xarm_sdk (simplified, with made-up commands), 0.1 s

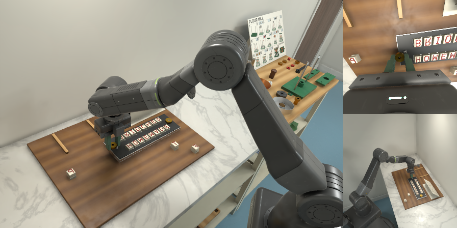R 680 -55 887, -1 0 -100, -49 -87 0, 25. Base. Camera 353 530 1588, 18 -76 -63, -93 -34 14
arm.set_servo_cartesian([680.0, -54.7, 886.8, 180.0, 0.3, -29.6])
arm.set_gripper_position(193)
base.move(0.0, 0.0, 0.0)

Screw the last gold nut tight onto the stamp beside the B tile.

arm.set_servo_cartesian([677.1, -68.8, 882.8, 179.9, 0.4, -17.7])
arm.set_gripper_position(0)
base.move(-0.1, 0.2, 0.0)
